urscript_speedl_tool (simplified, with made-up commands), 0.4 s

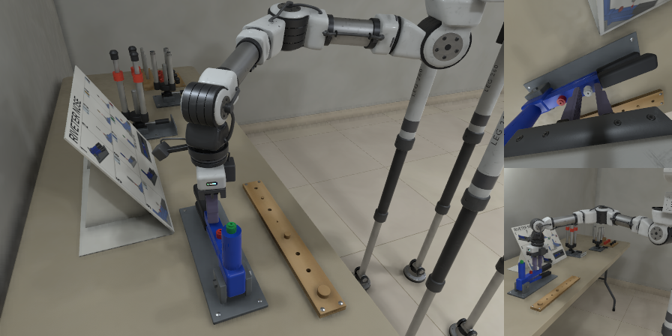R -70 438 511, 0 100 0, -17 0 99, 25. Base. Camera 1293, 1 55 84, 100 -2 0

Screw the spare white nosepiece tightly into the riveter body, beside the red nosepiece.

speedl(in_tool([0.000, 0.000, -0.001, 0.00, 0.00, -0.60]), a=5)
rq_move(237)
set_base([0.000, 0.000, 0.000])
